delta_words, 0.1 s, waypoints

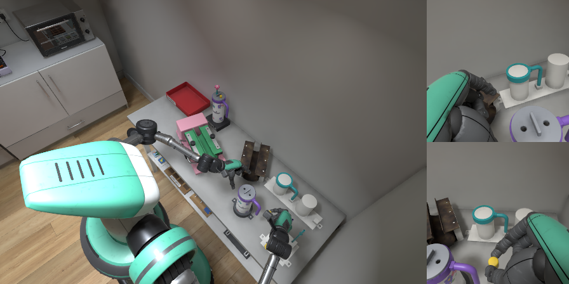R 242 978 350, -31 79 53, 87 0 50, 4, tips 15 33 124, 16 58 125, 7 45 63, -10 42 56, -22 42 51. L 137 1009 519, 40 87 -29, -73 12 -67, 62, tips 15 6 125, 15 -99 126, 6 -44 75, -10 -40 66, -22 -39 60. Base. Camera 1265, 1 81 59, 100 -1 0

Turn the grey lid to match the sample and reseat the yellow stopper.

R right 1 close 3t501507498i501493497m500499501r500499501l500500500 L right 22 down 8 near 36 tipnear 7 ccw 22 tipleft 1 open 1t500500500i500499500m500501501r500501500l500501501 B500501500
